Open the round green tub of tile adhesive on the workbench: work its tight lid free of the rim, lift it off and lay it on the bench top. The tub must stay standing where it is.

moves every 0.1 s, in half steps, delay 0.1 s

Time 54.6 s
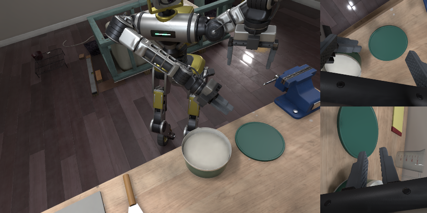C546 R544654378572550453542413473020e450589434 L559616395500600500593500464110e605575449

hold
hold
hold
hold
hold
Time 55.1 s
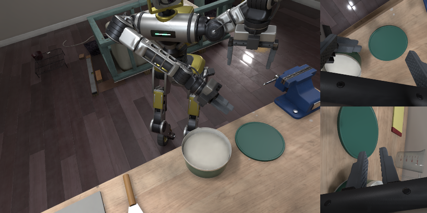C546 R544654378573550453542413473020e450590434 L559616395500600500593500464110e605575449

hold
hold
hold
hold
hold
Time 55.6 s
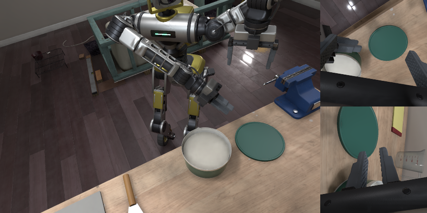C546 R544654378573550453542413473020e450590434 L559616395500600500593500464110e605575449

done
